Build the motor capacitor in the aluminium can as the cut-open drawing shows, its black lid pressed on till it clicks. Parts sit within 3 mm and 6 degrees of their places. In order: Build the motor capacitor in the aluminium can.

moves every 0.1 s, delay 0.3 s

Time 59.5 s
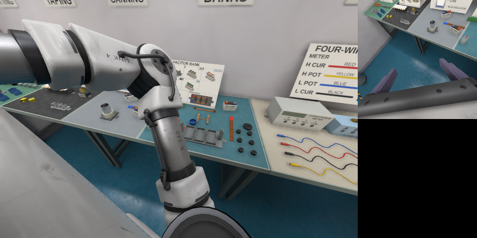C542 R403541285461571559587508548110e482526316

hold
B500502500
B498506500
B496512500
B494518500
B493523500
B492529500
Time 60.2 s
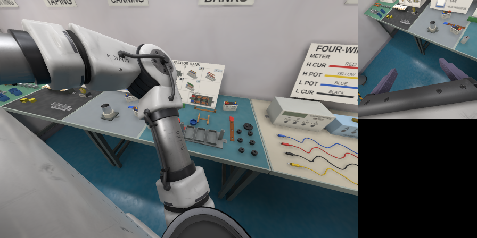C542 R403541285461571559587508548110e482526316

B491533500
B489537500
B488540501
B487543501
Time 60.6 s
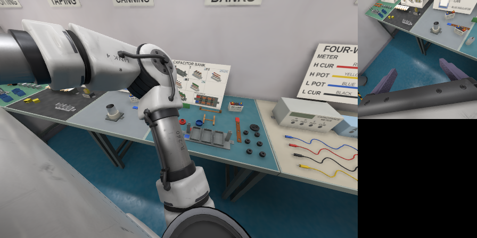C542 R403541285461571559587508548110e481526316

B487545500
B487545500
B487545500
B487543500
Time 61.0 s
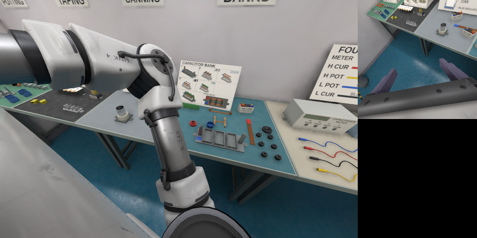C542 R403541285461571559587508548110e482526316

B487542500
B488539501
B490536501
B491531500
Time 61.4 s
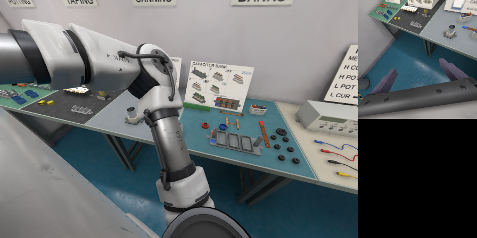C542 R403541285461571559587508548110e484526315

B492526500
B494521500
B496515500
B497509500
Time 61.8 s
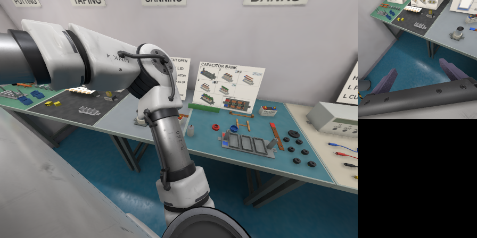C542 R403541285462571559587508548110e483526315

hold
hold
hold
hold
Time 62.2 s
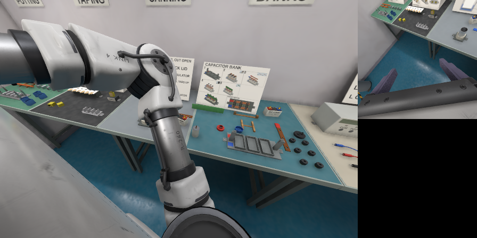C542 R403541285462571559587508548110e482526316

hold
R503502505500500500460
R507505513499500500460
R513511526498501499460
